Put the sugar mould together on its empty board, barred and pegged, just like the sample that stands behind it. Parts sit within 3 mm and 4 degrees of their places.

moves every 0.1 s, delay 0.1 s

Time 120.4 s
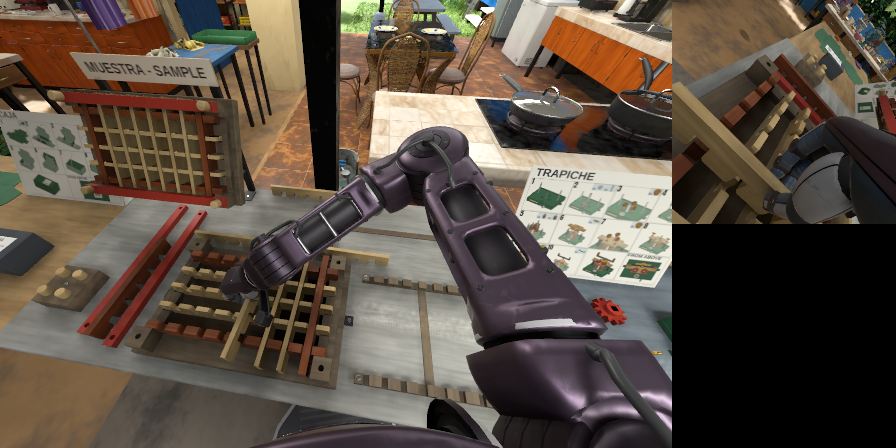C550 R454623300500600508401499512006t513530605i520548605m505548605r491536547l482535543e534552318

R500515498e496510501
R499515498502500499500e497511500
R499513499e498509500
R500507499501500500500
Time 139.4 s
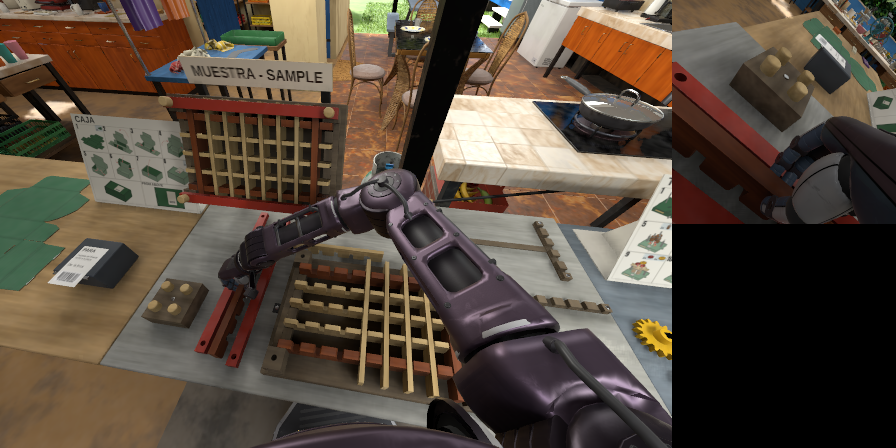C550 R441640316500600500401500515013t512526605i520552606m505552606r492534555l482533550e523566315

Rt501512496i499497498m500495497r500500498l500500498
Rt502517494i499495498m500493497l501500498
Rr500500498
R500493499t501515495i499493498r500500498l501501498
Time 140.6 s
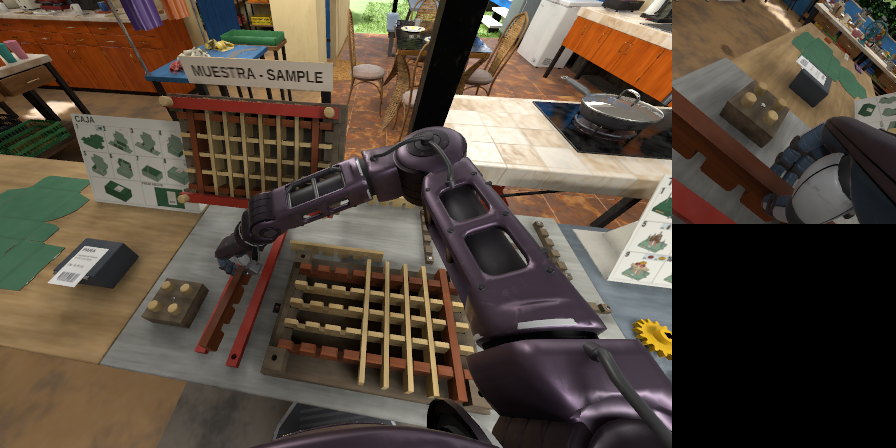C550 R450617314499600494401500515011t513528604i520552605m505552605r492534549l482533545e534551317

R554498488
R553499488r500501499l500501499
R553501488
R545505489499499499500
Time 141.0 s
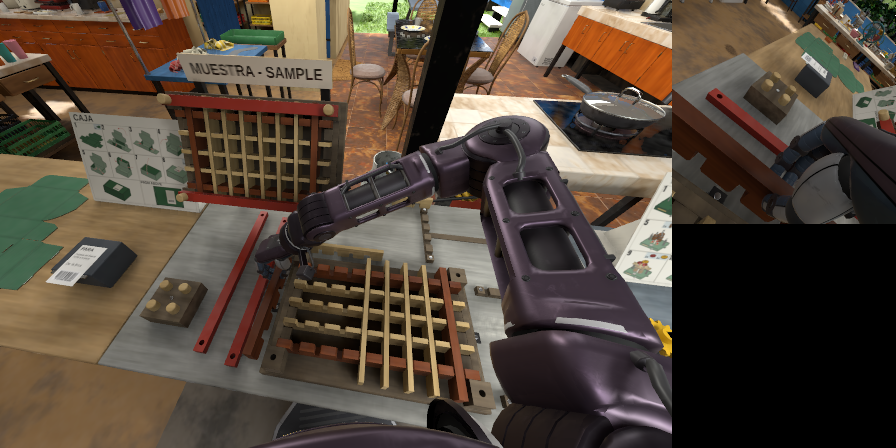C550 R472615310498600494401499515011t513528604i520552605m505552605r492534548l482534543e555546316

R533512492
R519514495r499501499e515506495
Re506503498
hold
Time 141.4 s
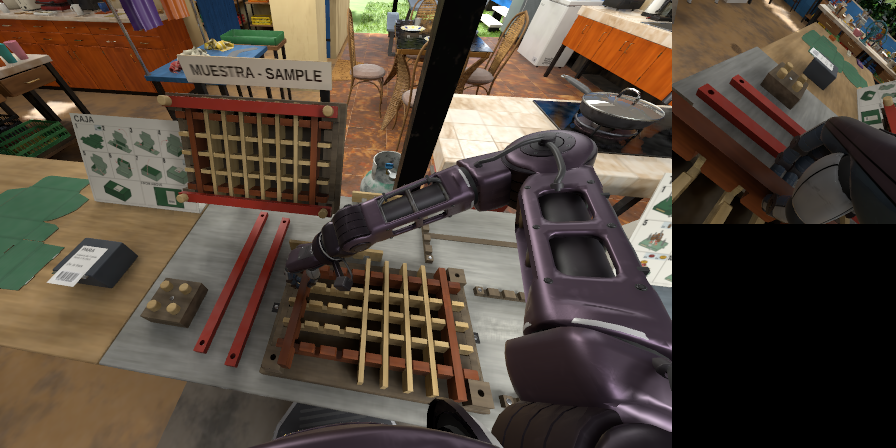C550 R484620308499600493401500514011t513528604i520552605m505552605r492535547l482535543e568550312

hold
R500499499
hold
R500503500498499502500
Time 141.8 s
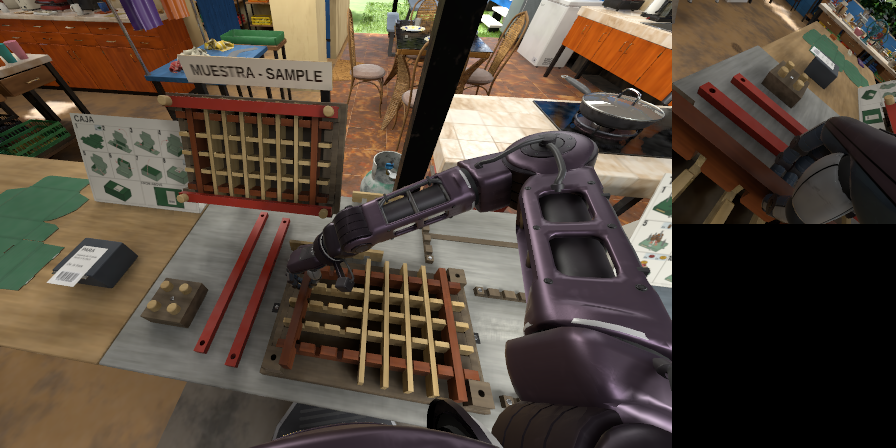C550 R484620308499600493401500515011t513528604i520552605m505552605r491536547l482535543e569549312

R500507501497498504500
R500512501497498504500
R500515501
R499514500499500500500e496506503
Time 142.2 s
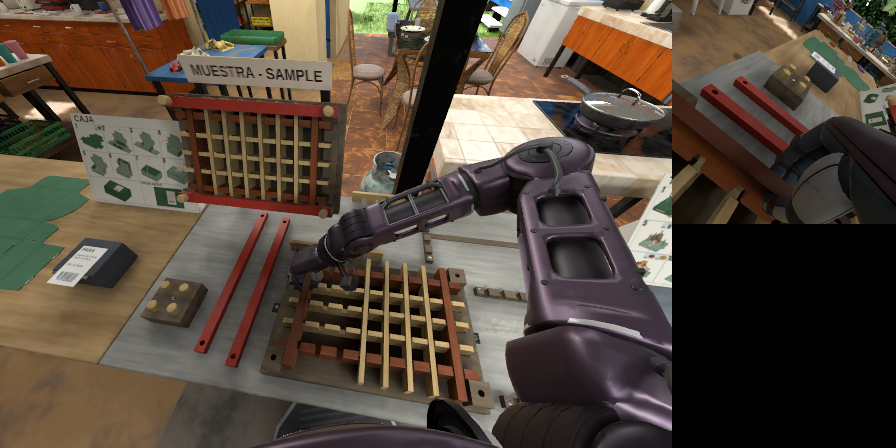C550 R484624308495599490401496512011t513528604i520552605m505552605r491536547l482535543e569551312

R499512499
R499507499
hold
hold
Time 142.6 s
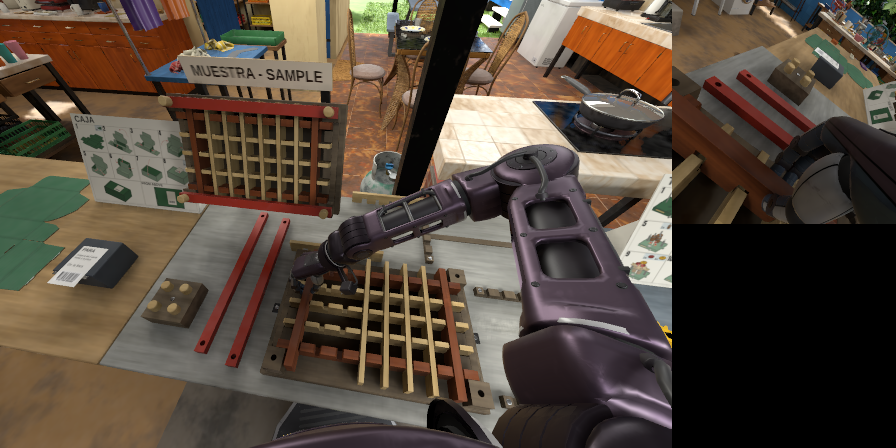C550 R484628308495599489401497513011t513528604i520552605m505552605r491536547l482535543e568554313

Rt500514496
hold
R499502499501500500500
R499506498503500499500
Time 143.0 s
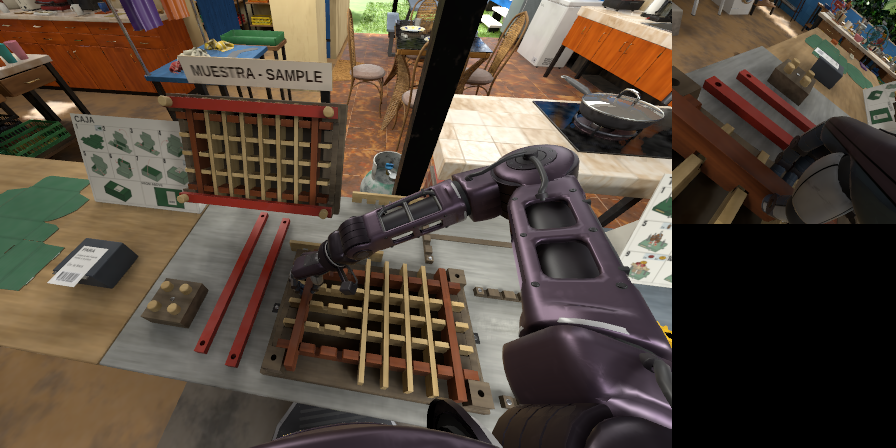C550 R484628308495599489401496512011t512528605i520552605m505552605r491536547l482535543e568554313

R499510498504500499500
R499512498504500499500
R499509499
R499504499
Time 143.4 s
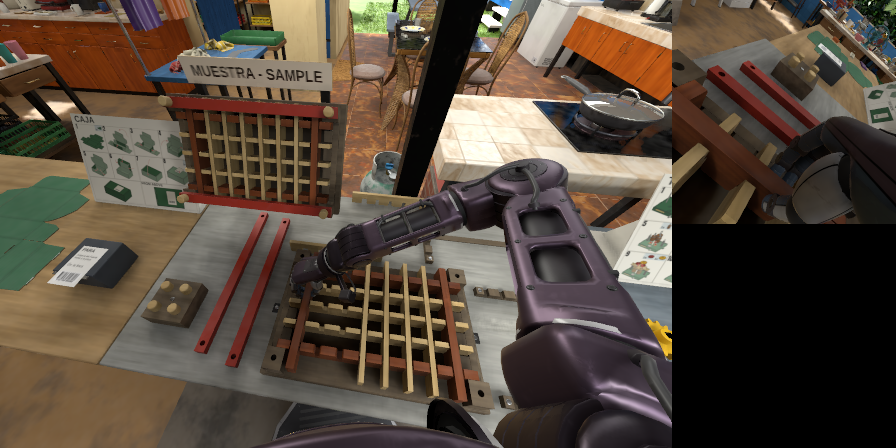C550 R484632308496600494401497512011t512528605i520552605m505552605r491536547l482535543e568559312

R499501499501500500500
hold
hold
R499501499t500511496i499494498m500495497
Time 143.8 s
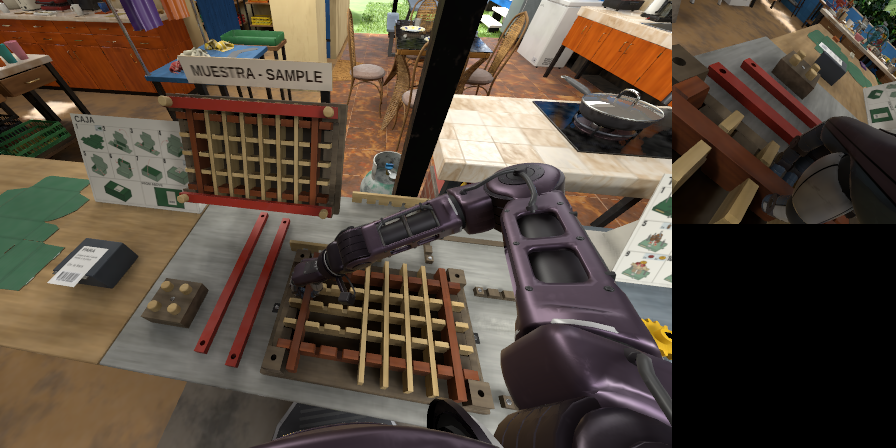C550 R484633308496600495401497512011t512528605i520552605m505552605r491536547l482535543e569561312

Rt500504499i500498499m500498499
R499502499t500499500i500501500m500501500
Rt500497500i500503500m500503500
Rt500495500i500505500m500505500
